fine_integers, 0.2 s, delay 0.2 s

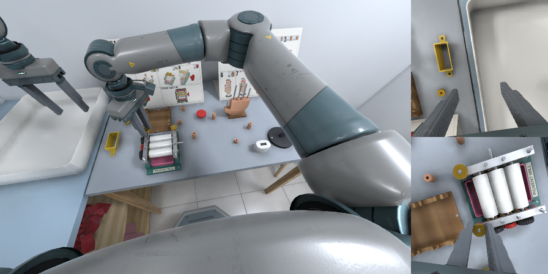R 491 154 81, 1 0 -100, -89 45 0, 24. L 583 399 147, 1 0 -100, 2 100 0, 80. Camera 127 -11 500, 56 -11 -82, -19 -98 0
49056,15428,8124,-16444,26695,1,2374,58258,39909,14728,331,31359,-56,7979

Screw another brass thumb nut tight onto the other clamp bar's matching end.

49023,15362,8142,-310,31415,12,42,58239,39901,14742,334,31356,-52,7979
